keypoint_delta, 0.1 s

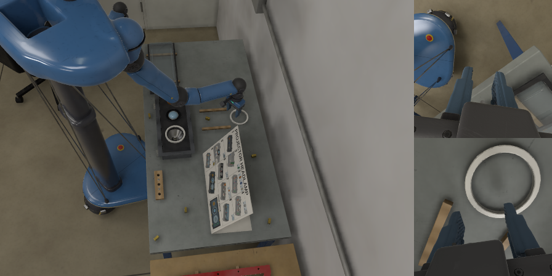R 230 1536 1088, -1 100 0, 71 1 -71, 54. L -396 1474 1531, 1 100 -1, 71 0 71, 28. Base. Camera 1587, 5 86 51, 100 -6 0

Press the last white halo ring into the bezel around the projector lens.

R533511498502500499502499499 L500500500 B500500500
